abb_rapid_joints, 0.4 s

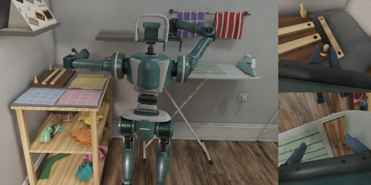R joints 143 35 -111 97 -47 97 -123, 388 -150 251, 0 0 -100, 0 100 0, 110. L joints 77 99 -79 103 -137 71 75, 402 672 67, 37 68 -64, 87 -49 -1, 22. Torso joints 244. Base. Camera -1487 -74 660, 92 8 -39, 10 -99 3
T_ROB_R: MoveAbsJ [143.5,34.5,-111.4,96.9,-46.5,97.1,-123.3], vmax, fine, tool0;
T_ROB_R: g_MoveTo 110.0;
T_ROB_L: MoveAbsJ [77.2,98.5,-78.8,103.5,-136.9,70.6,75.2], vmax, fine, tool0;
T_ROB_L: g_MoveTo 22.3;
Set_torso [243.8];
Set_base [0.0,0.0,0.0];

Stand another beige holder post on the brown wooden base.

T_ROB_R: MoveAbsJ [143.4,34.3,-111.4,96.7,-46.5,97.2,-123.3], vmax, fine, tool0;
T_ROB_L: MoveAbsJ [76.3,98.4,-79.8,103.2,-137.6,69.5,76.5], vmax, fine, tool0;
T_ROB_L: g_MoveTo 11.3;
Set_base [0.1,0.1,0.0];
